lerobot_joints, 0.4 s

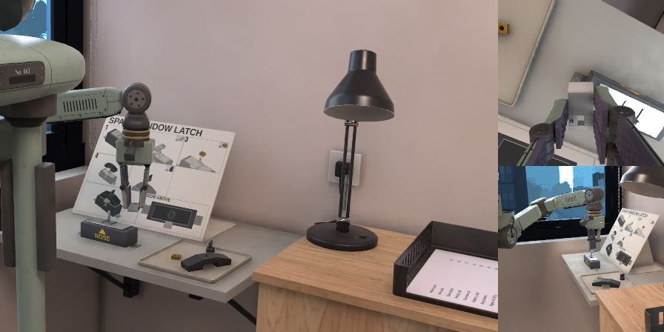R joints -45 103 75 113 72 99 99, 644 -99 917, 0 0 -100, -19 98 0, 23. Torso joints 590. Camera -806 -669 1347, 96 20 -21, 21 -98 6
{"j1.pos": -45.4, "j2.pos": 102.8, "j3.pos": 74.6, "j4.pos": 112.8, "j5.pos": 71.8, "j6.pos": 98.7, "j7.pos": 98.7, "grip.pos": 20, "t1.pos": 589.6}

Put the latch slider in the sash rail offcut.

{"j1.pos": -54.3, "j2.pos": 101.6, "j3.pos": 74.4, "j4.pos": 114.1, "j5.pos": 72.9, "j6.pos": 99.3, "j7.pos": 130.5, "grip.pos": 8, "t1.pos": 590.0}
